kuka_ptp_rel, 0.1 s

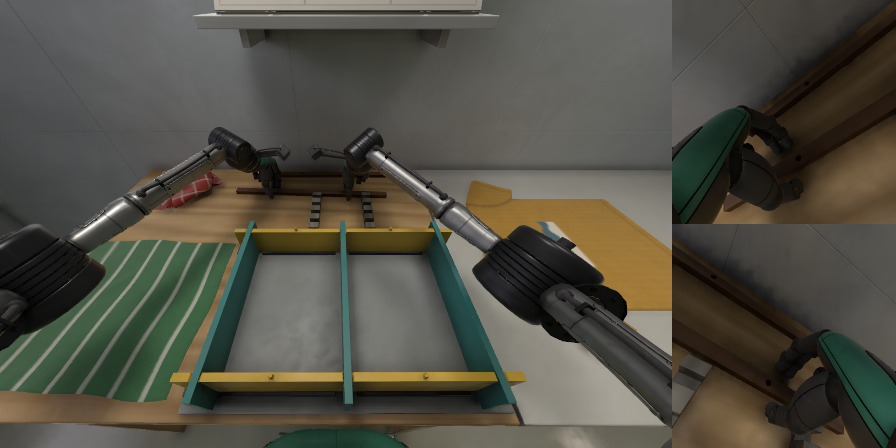R joints 78 9 -57 59 28 -68 46, 730 -37 798, 4 4 -100, 100 -5 4, 37, tips 15 21 125, 24 73 125, 6 73 126, -10 40 66, -22 39 59. L joints 81 31 -64 64 50 -58 30, 740 189 796, 3 -4 -100, -100 6 -3, 38, tips 15 -21 125, 24 -73 126, 6 -73 126, -10 -40 66, -21 -39 59. Torso joints 158. Base. Head 0 31. Camera 193 0 1199, 70 0 -71, 0 -100 0

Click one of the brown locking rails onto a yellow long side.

R: PTP_REL {A1 0.05, A2 -0.12, A3 0.01, A4 -0.28, A5 0.02, A6 0.10, A7 -0.09}
R: GRIP(37.2)
L: PTP_REL {A1 0.01, A2 -0.23, A3 -0.01, A4 -0.43, A5 0.03, A6 0.14, A7 -0.17}
L: GRIP(37.4)
